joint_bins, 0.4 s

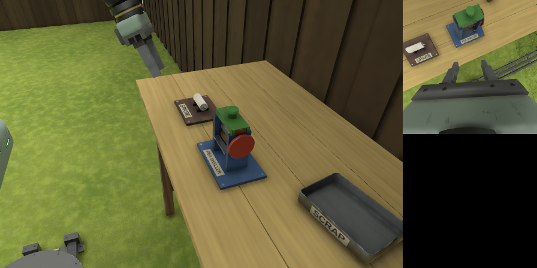R joints 46 21 61 107 -48 56 -125, 560 -32 265, 32 -28 -91, -33 -93 17, 54. Torso joints 517. Base. Camera 453 -666 544, 26 76 -60, 95 -33 -1

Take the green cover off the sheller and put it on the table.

94 161 88 104 69 113 196 125 128 128 128 128
